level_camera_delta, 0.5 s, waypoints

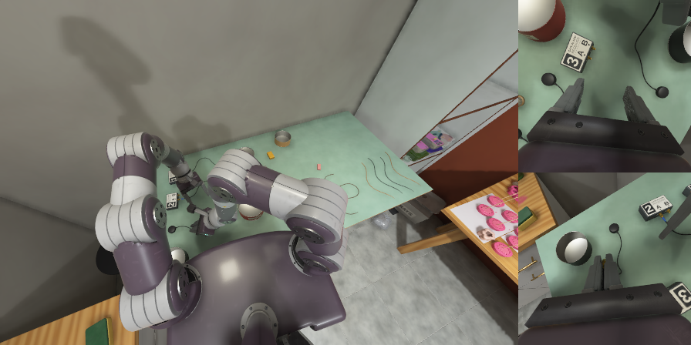R -263 713 206, -71 71 -3, 0 5 100, 8. L -280 737 356, 24 92 -31, -80 1 -60, 72. Base. Camera 845, 0 83 56, 100 0 0

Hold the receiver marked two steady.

R500500501500499500492 L499500500500499500500 B526472665
